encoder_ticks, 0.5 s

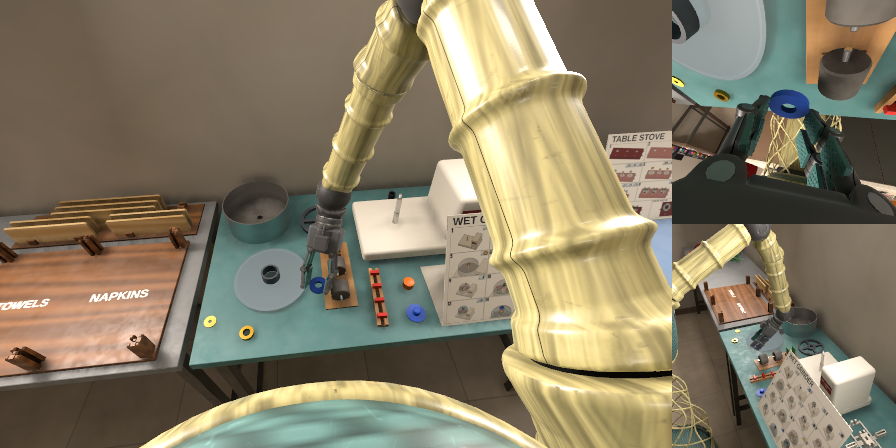R joints 124 -4 14 106 17 -51 22, 558 -11 953, -57 25 -78, -39 -92 -1, 46. Torso joints 765. Base. Camera 130 -9 1614, 68 -8 -72, -12 -99 0
3459,1997,2203,3252,2246,1463,2296,46,765,0,0,2048

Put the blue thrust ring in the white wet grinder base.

3479,2067,2127,3161,2201,1333,2281,42,765,0,0,2048
